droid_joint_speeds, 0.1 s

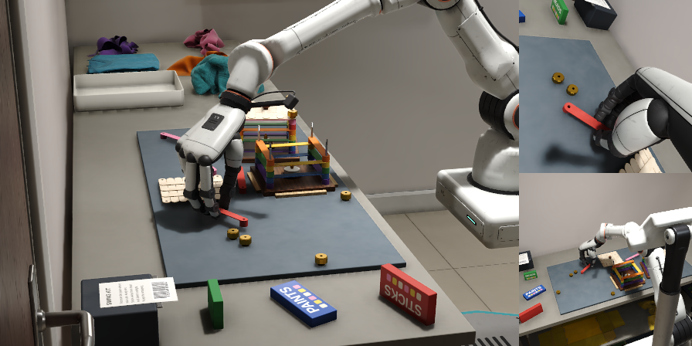R joints -5 31 85 19 42 -62, 752 146 43, -2 -1 -100, 81 59 -2, 12, tips 21 49 177, 34 83 178, 9 82 178, -14 58 82, -30 58 75. Torso joints 374. Base. Camera 981 1706 711, -18 -92 -36, -98 20 0

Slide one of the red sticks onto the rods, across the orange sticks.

[0.01, -0.01, -0.01, 0.00, 0.05, -0.06, 1.00, 0.000, 0.000, 0.000, 0.000, 0.000, 0.000, 0.000, 0.000, 0.000, 0.000, 0.000, 0.000, -0.006, 0.005, -0.015, 0.001, 0.000, 0.000, 0.00]
